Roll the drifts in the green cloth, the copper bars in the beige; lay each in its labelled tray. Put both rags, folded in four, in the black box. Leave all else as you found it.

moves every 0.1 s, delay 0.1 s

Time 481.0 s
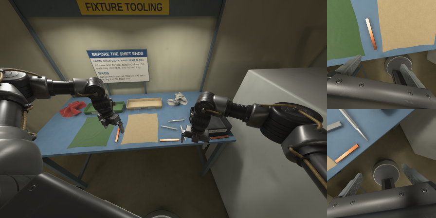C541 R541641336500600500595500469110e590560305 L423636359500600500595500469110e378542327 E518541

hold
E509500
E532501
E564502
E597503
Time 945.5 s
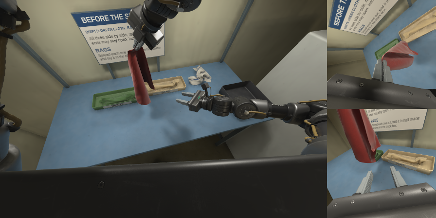C557 R522619348425538554558500581049e635581296 L471559365448576538567564462002e463487302 E497557

hold
hold
hold
hold
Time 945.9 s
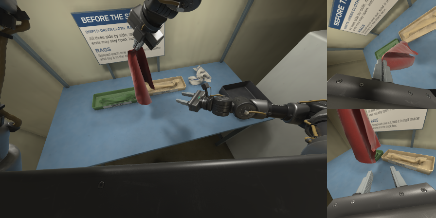C557 R522619348425538554558500581049e635581296 L471559365448576538567564462002e463487302 E497557

hold
hold
R488499504501500501500
R476497508502500502497
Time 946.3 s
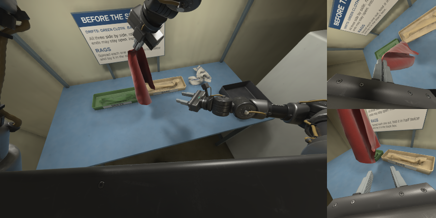C557 R520619349424537554558500581049e634582297 L471559365448576538567564462002e463487302 E497557

R470496510502500503500
R470496510502500503496
R471496510e477508519
R472495509501499502500e477505519
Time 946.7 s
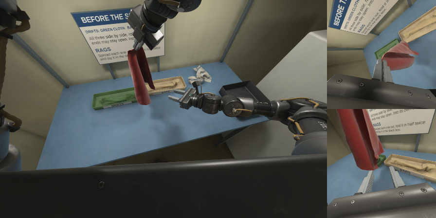C557 R508617353423533555558500581044e625587304 L471559365448576538567564462002e463487302 E497557

R471495510502499503500e476506518
R472496510502499503497
R476499509
R482501509
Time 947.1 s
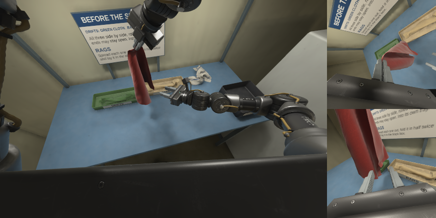C557 R496615357421529554557501582041e615589311 L471559365448576538567564462002e463487302 E497557

R484503508
R484503508501501500500
R484503508
R484503509500500501500
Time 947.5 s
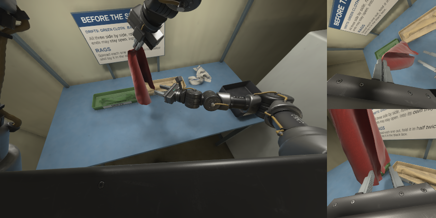C557 R489616361421528555557500582041e607592315 L471559365448576538567564462002e463487302 E497557

R484503509
R485503508
R491502505501500500500
hold
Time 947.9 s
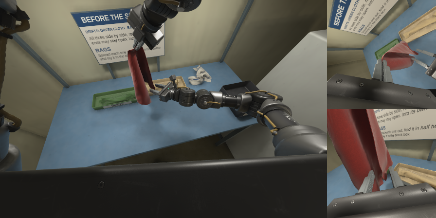C557 R483617365421528555557500582041e602593317 L471559365448576538567564462002e463487302 E497557

R500500499
hold
R500500500500500500485
hold
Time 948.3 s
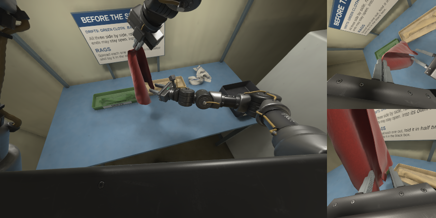C557 R483617365421527555557500582041e602593317 L471559365448576538567564462002e463487302 E497557

hold
hold
R500500499500500500487
hold
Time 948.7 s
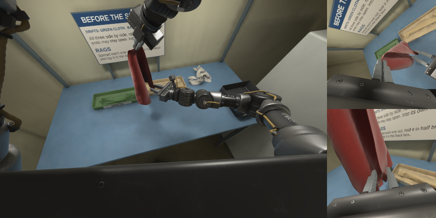C557 R483617365421527555557500582013e602593317 L471559365448576538567564462002e463487302 E497557

hold
R500501500
R500501500500500500487
hold
hold
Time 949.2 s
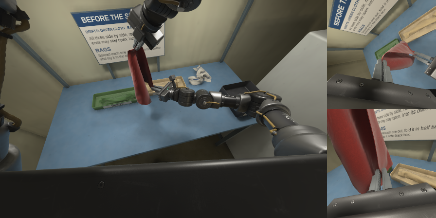C557 R483617364421527555557500582002e602593317 L471559365448576538567564462002e463487302 E497557

hold
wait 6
R499500499
hold
hold
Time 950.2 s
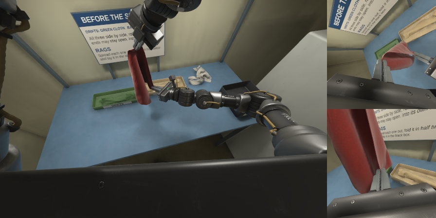C557 R483617364421527555557500582002e602593317 L471559365448576538567564462002e463487302 E497557

R500500500
hold
R501499500500499499500 L499501500500501500500
R507495501499495494500 L495504499500506497500e483490498
R514490503498491489500 L491508497500511493500e467482495
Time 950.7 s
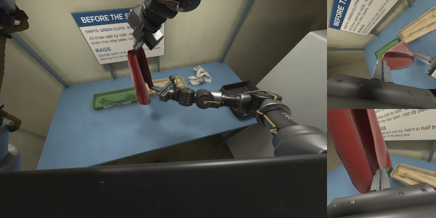C557 R484616364420530553555499584002e603590318 L470560365450577540566563460002e460485301 E497557

R518487504498490485500 L489509495500513491500e457483497
R518488502498489484500 L489509495500514491500e453489500
R519488503498489484500 L490509496499514491500
R521488504498489484500 L491509496499514492500e449500504
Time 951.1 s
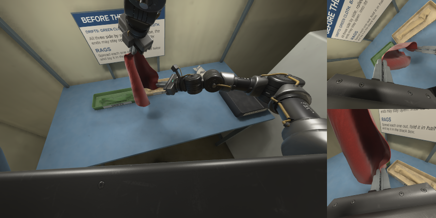C557 R492611366422548539540490591002e608571324 L466564363469582548564555447002e441480301 E497557

R521488504498489485500 L491509496500514492500
R520487504498489485500 L491509496500514492500
R516484503498490484500e493456508 L493509495498513492500
R513481503499491484500e488456509 L494510495497512493500
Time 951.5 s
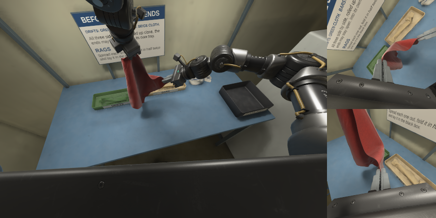C557 R501605367430566526523486596002e607553327 L463567361489585551558547434002e421482302 E497557

R511481503500492484500e486457507 L495510496497512494500
R511481502501492484500e483461506 L496510497496512494500
R512480503501492484500e483462504 L496510496496513494500
R512479503500491485500 L496510496497513494500
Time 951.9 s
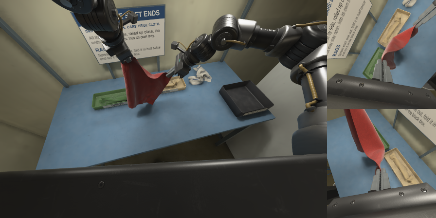C557 R506596369444580519507482598002e601536329 L461572360506588547549539422002e406486302 E497557

R512481502500491485500 L495511495497512494500
R512480503500492485500 L495510496496512494500
R512480503500492484500 L495510496496512494500
R512480503500492484500 L495509496497512494500
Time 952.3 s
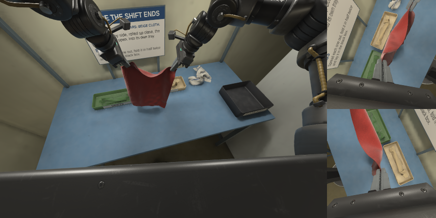C557 R511588370461591513491482598002e591522329 L459576358521589540537531412002e393494301 E497557

R512479503501492484500 L495510495497512494500
R512480503501492486500e471466494 L496509495497511494500
R508487502500495491500e481476494 L498506496498507496500
L500502498499503499500
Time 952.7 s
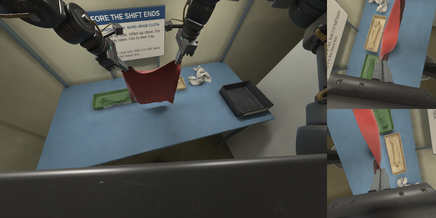C557 R516580371478597510478485596002e582509327 L457579356534588533526525407002e384500300 E497557

hold
L502500501
hold
hold
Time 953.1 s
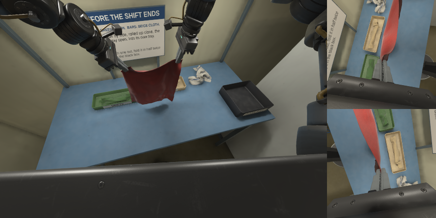C557 R516580371478597510478485596002e580509327 L457579356534588532525525406002e383500300 E497557

L498500499
R498500499 L498500499
hold
hold
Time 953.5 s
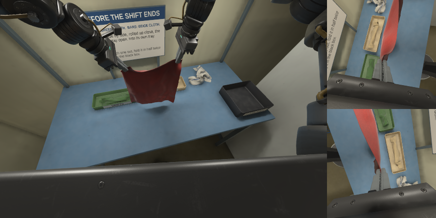C557 R516580371478597510478485596002e581509327 L457579356534588533525525406002e384500300 E497557

hold
hold
hold
hold
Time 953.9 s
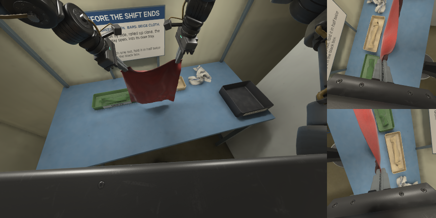C557 R516580371478597510478485596002e581509327 L457579356534588533525525406002e384500300 E497557

hold
hold
hold
hold
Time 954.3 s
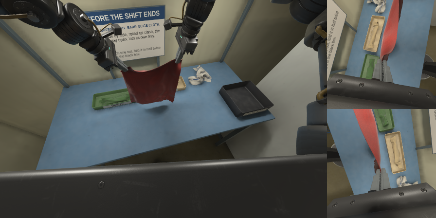C557 R516580371478597510478485596002e581509327 L457579356534588533525525406002e384500300 E497557

hold
hold
hold
hold
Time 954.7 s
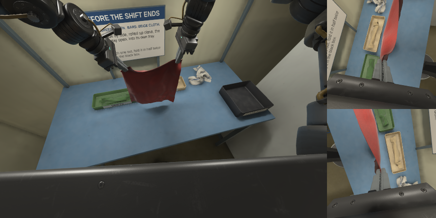C557 R516580371478597510478485596002e581509327 L457579356534588533525525406002e384500300 E497557

hold
hold
hold
hold
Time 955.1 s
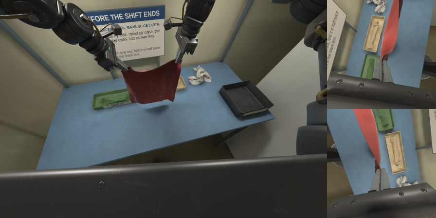C557 R516580371478597510478485596002e581509327 L457579356534588533525525406002e384500300 E497557

hold
R506502484497499499500 L504503482495500501500e504494499
R511504467493499498500e513491493 L508506465490500502500e506491498
R514505458491500497500e516490492 L510506458488501502500e508491498
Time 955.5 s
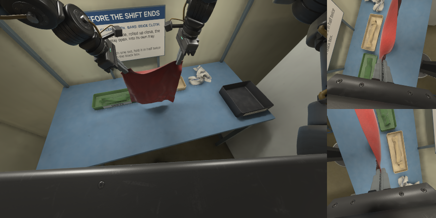C557 R518581364479598506477489597002e584508325 L459581349533591526525519405002e385499299 E497557

R515505457491500497500e515495494 L511505457487501502500
R513505459491499498500e516499495 L510506458487500502500
R513505460491499498500e515496493 L509507459487500502500
R513505461490499497500e513493492 L509507460487501502500
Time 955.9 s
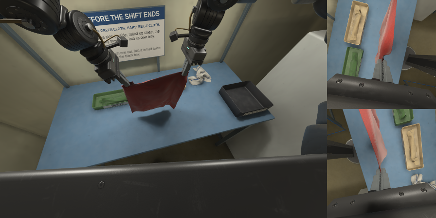C557 R523583347483598494476502597002e590506323 L462583332530595510524502403002e388496300 E497557

R513505459490499497500e511496494 L509506459487501502500
R513505458491500497500e514500495 L509506458487500502500
R513505460491500498500e514503496 L509506459488500501500
R510505469492499498500 L508506468490501500500
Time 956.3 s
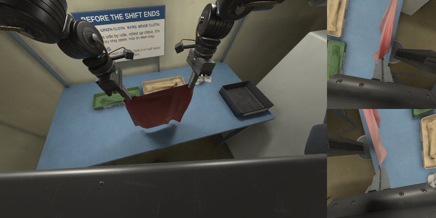C557 R529585330486597481476515596002e596505321 L466585314528596492524485404002e391495301 E497557

R507506478493499498500 L505506477492501499500
R505507482493500498500 L503507482493500499500
R504507482493500498500 L503507482494500499500
R505506482494500498500 L504507482494500499500
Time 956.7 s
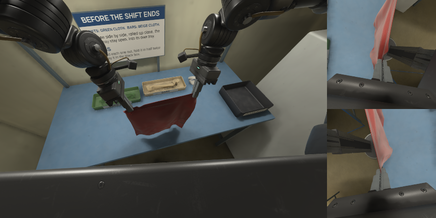C557 R531587321489595472476525594002e598508321 L469588305529594483523475406002e391498303 E497557

R506506481494500499500 L505506481494500499500
R506506481494500499500 L504506481494500499500
R505507483495500498500 L504507483494500499500
R502510490496500499500 L502510490496500499500
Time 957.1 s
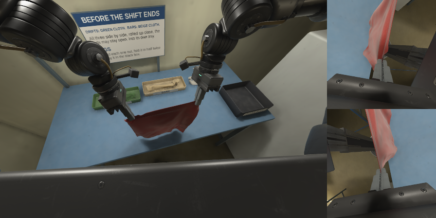C557 R533590313491593465477533592002e600511322 L471590297531592475523467408002e391501306 E497557

R500512497 L499513497
R500514501 L499515500
R500514501 L500514501e503506506
R500509501 L500509501e503502503
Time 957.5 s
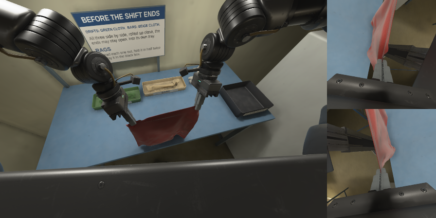C557 R534595312491592463477535591002e600515323 L471596296531591473523465409002e392505309 E497557

hold
hold
hold
R500501500
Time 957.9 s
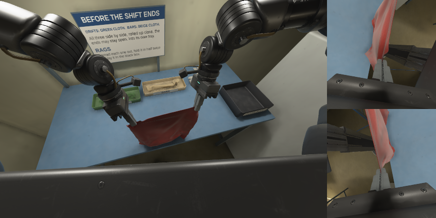C557 R533596313491592463477534591002e600515324 L471596297531591474523466409002e392505309 E497557

L499501500
R501503500 L499503500
R501508500 L500508500
R500514504 L499514503
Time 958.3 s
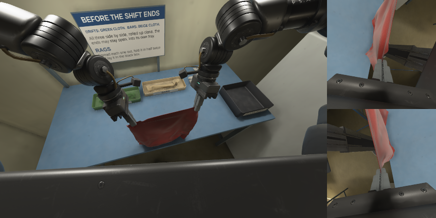C557 R533597313491592463477534591002e600516324 L471598297531591474523466409002e392506310 E497557

R498519511501500500500 L496519511501500500500
R496521518503500500500e490508507 L495522518502500501500
R495522520503500500500 L494522520503500501500
R495521520503500500500 L494522520
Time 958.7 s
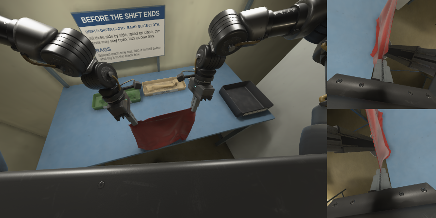C557 R532606318490593465477532592002e596521327 L469606302531592476523468408002e393512313 E497557

R495522520 L494522519503500501500
R495521520503500500500 L495522519
R496522520503500501500 L495522520503500501500
R496522520503500501500 L495522520503500501500e503512506
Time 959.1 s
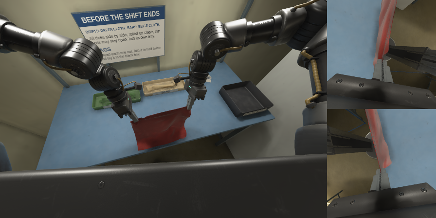C557 R530614327490594468476529593002e592526330 L467615311530593479523471407002e393519316 E497557

R495522520 L495522519e504511506
R495521520503500500500 L495521519502500501500
R495520519504500501500 L494520519503500501500
R496519518504500501500 L494520518504500501500
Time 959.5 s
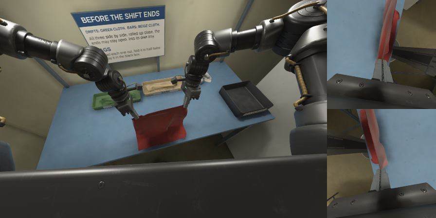C557 R528623335489595472476525594002e588532333 L465624319529594482523475406002e394524318 E497557

R496519518504500501500 L495519518504500501500
R496519518504500501500 L495519518504500502500
R496519518504500501500 L495519518504500502500
R496519519503501500500e490508503 L495520518504500501500e500519504
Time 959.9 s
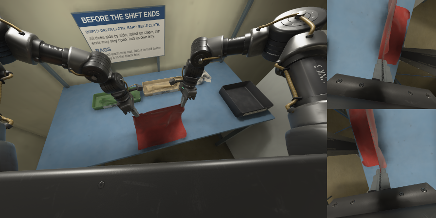C557 R526631342487596476476520595002e585537334 L463632326528595487524480405002e395529320 E497557

R496519519503501500500 L495519518503500501500e498522503
R495518518504500501500 L494519518503500501500e500518503
R495518518504500501500 L495519518504500501500
R496519518504500501500 L496519518504500501500
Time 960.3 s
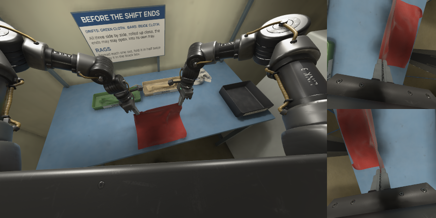C557 R524639350486597481476516596002e581541335 L462639334527596491524485404002e395537321 E497557

R497519519504500501500 L496519518504500501500
R496519519504500501500 L495519518504500501500
R496519518504500500500 L495519518504500501500
R495518518504500500500 L495518518503500501500e502518502
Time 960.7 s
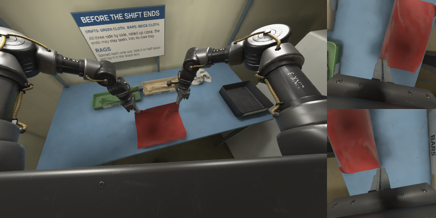C557 R522647358485598486476511596002e576547336 L460647342526596496524490403002e397543323 E497557

R495516517504500501500 L495517518503500502500e502519502
R496515517504500501500 L495516517504500502500
R497515517503500501500 L495515517504500501500
R497514517503500501500 L495514517503500501500
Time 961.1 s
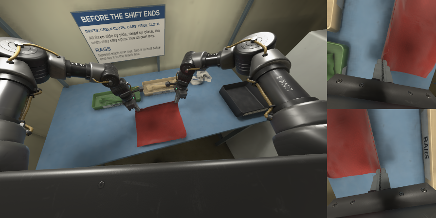C557 R520653365484598490475506597002e571552337 L458653349525597501524495403002e398549323 E497557

R496515517503500500500 L495515517503500501500
R495515517504500500500 L496515517503500501500
R496515517504500501500 L495515517503500501500
R497513515503500501500 L496513515503500501500
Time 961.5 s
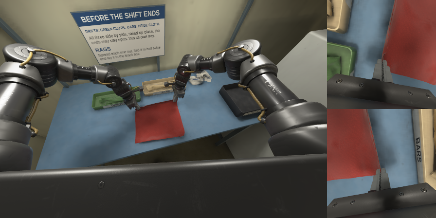C557 R518659372483598494475501597002e566558337 L456660357524597504524498403002e400554324 E497557

R497509513 L497509513503500501500
R497505511502500500500 L497506510
R498504510503500500500 L497505509502500500500
R498505510 L497505510502500500500
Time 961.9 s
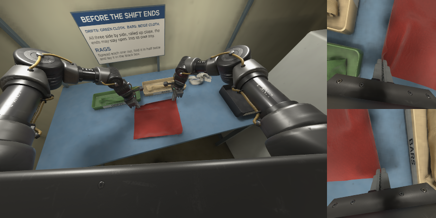C557 R517662378482598497475498597002e562561336 L455663362523597507524501403002e402556325 E497557

R498505510502500501500 L497505510502500501500
R498505510502500501500 L497505510502500501500
R498505510502500500500 L498505510502500501500
R498504508502500500500 L498505508502500501500
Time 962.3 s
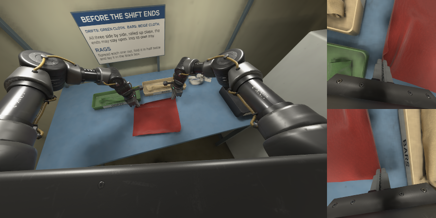C557 R516664382482598499475496597002e558564336 L454664366522597510524504403002e403558325 E497557

hold
hold
hold
hold
